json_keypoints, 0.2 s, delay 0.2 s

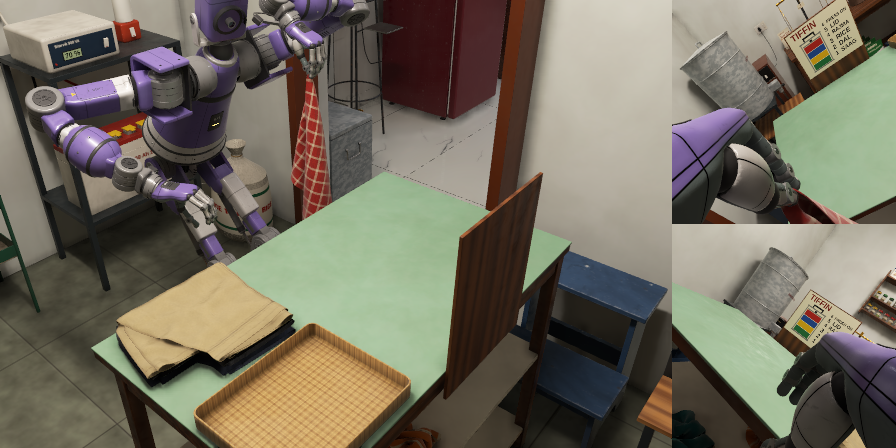R 399 -351 883, 45 21 -87, 78 37 50, 44, tips 14 17 124, 21 76 125, 4 76 125, -13 77 121. L 388 81 1149, 14 1 -99, -99 -8 -14, 0, tips 15 -44 125, 22 -53 126, 6 -49 126, -12 -47 122. Base. Camera 1591 -1178 1766, -56 63 -54, 75 66 -2
{"right": {"points": [344.4, -376.1, 986.4, 373.7, -362.5, 866.5, 423.7, -338.7, 898.6], "thumb": [14.5, 17.3, 124.0], "index": [21.0, 76.4, 124.9], "middle": [3.8, 76.2, 125.1], "ring": [-13.0, 77.3, 121.1]}, "left": {"points": [370.7, 79.1, 1267.7, 378.0, 79.8, 1147.5, 397.8, 81.3, 1150.4], "thumb": [15.2, -43.5, 124.6], "index": [22.4, -52.6, 126.2], "middle": [6.1, -48.6, 126.4], "ring": [-12.4, -46.8, 121.6]}, "base": [0.0, 0.0, 0.000]}

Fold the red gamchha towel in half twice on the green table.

{"right": {"points": [338.1, -358.9, 963.9, 366.1, -334.7, 845.2, 418.9, -319.0, 878.3], "thumb": [14.6, 17.1, 124.0], "middle": [3.8, 76.8, 125.0], "ring": [-12.9, 77.3, 121.1]}, "left": {"points": [371.1, 79.9, 1266.5, 378.4, 81.1, 1146.3, 398.0, 83.9, 1149.2], "thumb": [19.9, -78.5, 105.3], "index": [18.5, -29.9, 115.0], "middle": [4.9, -37.0, 119.5], "ring": [-12.4, -46.4, 122.0]}}
